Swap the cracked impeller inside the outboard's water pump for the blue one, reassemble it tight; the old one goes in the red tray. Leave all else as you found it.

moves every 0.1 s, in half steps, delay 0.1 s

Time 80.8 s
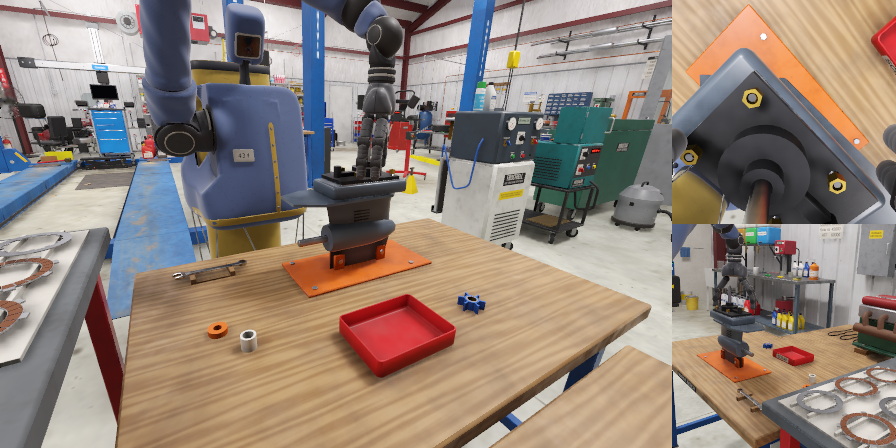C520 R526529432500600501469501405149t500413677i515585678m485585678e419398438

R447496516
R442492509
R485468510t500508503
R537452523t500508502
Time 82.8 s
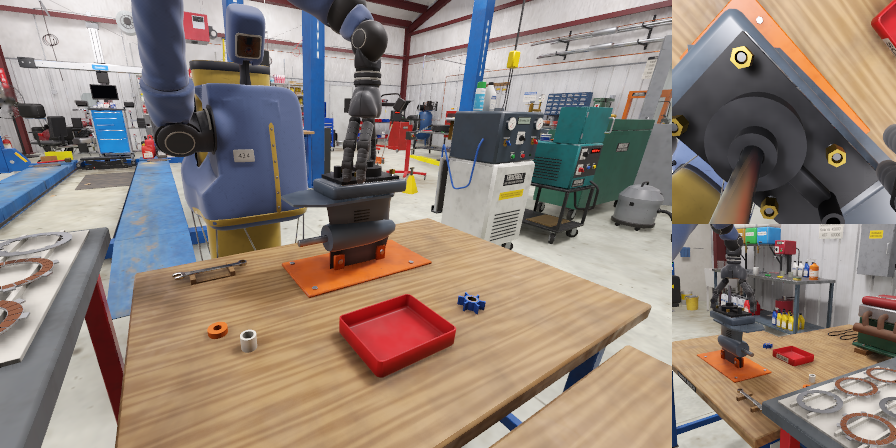C520 R518526435501600500469501405151t500412676i515585678m485585678e412395438

R557486505t500504501
R542534475t500500501
R503540479t500498500
R469516503
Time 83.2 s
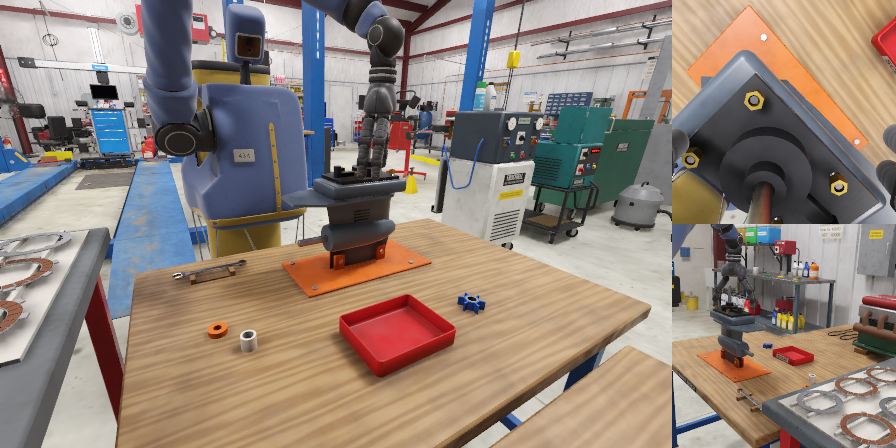C520 R527528433499600500469500405148t500415677i515585678m485585678e419397439

R446496513
R442492509t500504501
R486468513t500510503
R536454522t500509503
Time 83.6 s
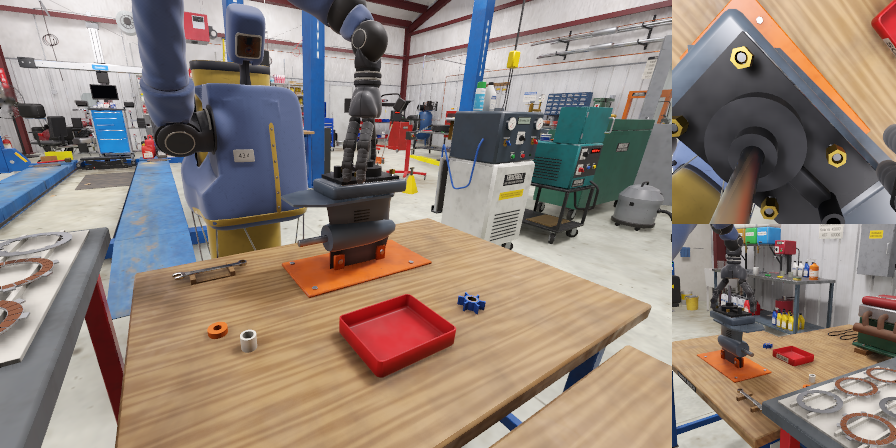C520 R518526435501600500469501405150t500412676i515585678m485585678e412396438

R557486505
R542532475t500499500
R503538479
R468516505e482498492
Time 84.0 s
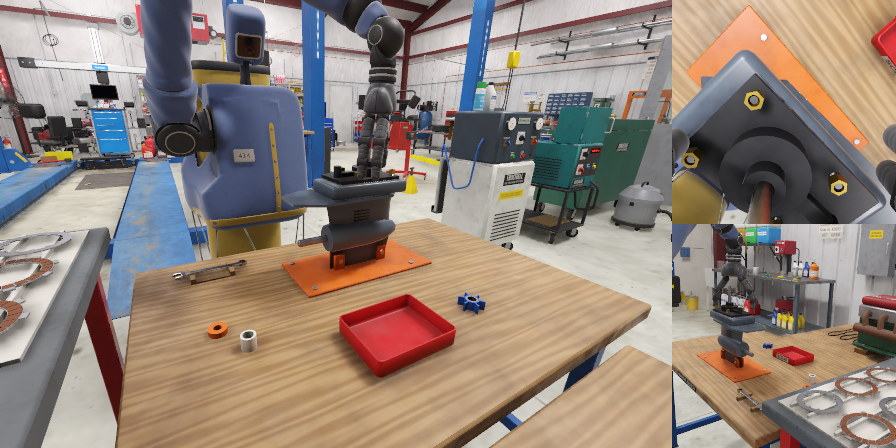C520 R527528433500600500469500405148t500415677i515585678m485585678e419397439

R446496518
R438492513
R457474503t500509503
R489458503t500507502
